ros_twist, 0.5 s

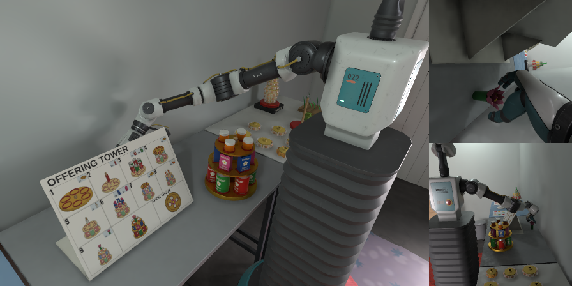R 417 -682 85, 32 -38 -87, 77 64 0, 70, tips 15 4 125, 24 89 125, 6 89 125, -10 41 66, -21 39 59. Base. Camera 876 148 721, -67 -55 -50, -66 75 6

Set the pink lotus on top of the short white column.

twist: {linear: {x: 0.000, y: 0.001, z: -0.012}, angular: {x: 0.00, y: 0.00, z: 0.00}}
gripper: {position: 0.069}
thumb: {thumb_x: 0.000, thumb_y: 0.000, thumb_z: 0.000}
index: {index_x: 0.000, index_y: 0.000, index_z: 0.000}
middle: {middle_x: 0.000, middle_y: 0.000, middle_z: 0.000}
ring: {ring_x: 0.000, ring_y: 0.000, ring_z: 0.000}
little: {little_x: 0.000, little_y: 0.000, little_z: 0.000}
cmd_vel: {linear: {x: 0.000, y: 0.000}, angular: {z: 0.000}}
